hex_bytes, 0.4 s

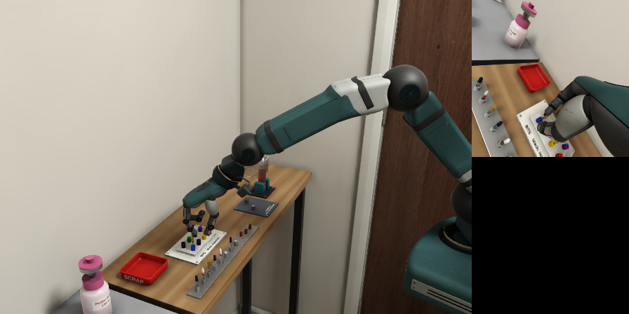R -88 584 934, 0 100 0, -100 0 3, 6, tips 15 31 124, 16 62 125, 7 43 74. Camera 661, 0 39 92, 100 0 0

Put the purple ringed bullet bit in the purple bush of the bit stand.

9235F78537FA806788EBA800800800800800800800800800
